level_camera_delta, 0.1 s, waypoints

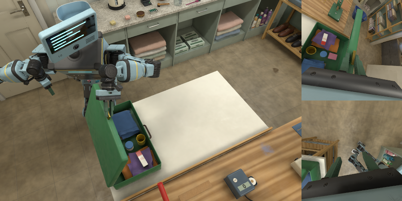R -689 1037 839, 0 100 -1, -71 0 70, 64. L -231 859 538, -2 68 -74, -81 -45 -39, 15. Base. Camera 1240, -2 81 58, 100 3 0

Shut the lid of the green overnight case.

R500499499500500500500 L530517514497501512501 B501501500
